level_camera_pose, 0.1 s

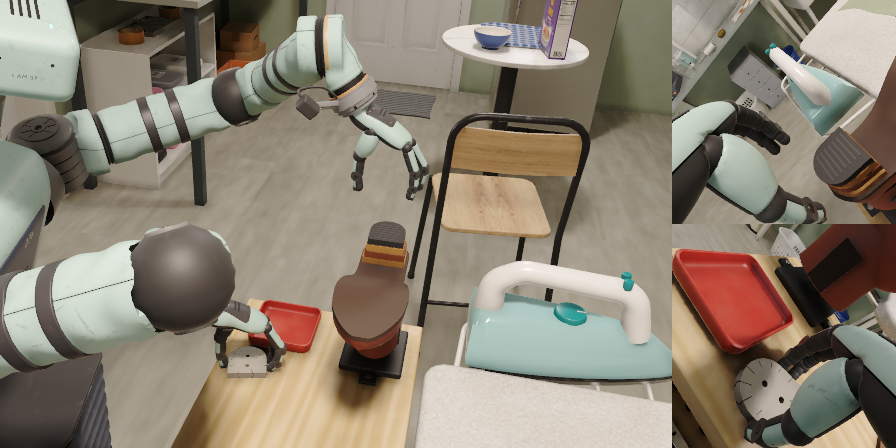R -91 661 742, 0 100 1, 100 0 9, 51, tips 13 7 105, 18 72 106, 3 71 105. L 88 420 826, 0 100 0, -98 0 20, 59, tips 13 -4 105, 18 -75 106, 3 -75 106. Base. Camera 673, 3 50 86, 100 -5 0
R477665435500600501600500509051t500500500i500500500m500500500 L522605457500600500402500520059t500500500i500500500m500500500 B500500500

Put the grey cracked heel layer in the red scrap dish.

R477665435500600501600500509036t500510499i500495500m500498500 L519602469500600500402500520081t500514499i500487499m500485500
